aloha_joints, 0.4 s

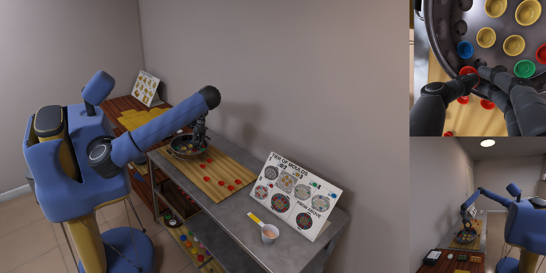R joints 117 5 -119 97 -68 36 152, 676 80 104, -22 -11 -97, 87 42 -25, 0, tips 0 -9 176, 15 9 178, -15 9 178. Torso joints 583. Base. Camera 60 -1252 1093, 39 76 -52, 90 -44 2
[2.038, 0.085, -2.078, 1.689, -1.194, 0.624, 2.646, 0.00, 0.000, -0.009, 0.176, 0.015, 0.009, 0.178, -0.015, 0.009, 0.178, 0.583, 0.000, 0.000, 0.000]

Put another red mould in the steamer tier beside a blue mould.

[1.997, 0.091, -2.063, 1.687, -1.207, 0.588, 2.644, 0.00, 0.000, -0.005, 0.174, 0.015, 0.005, 0.176, -0.015, 0.005, 0.176, 0.583, 0.000, 0.000, 0.000]
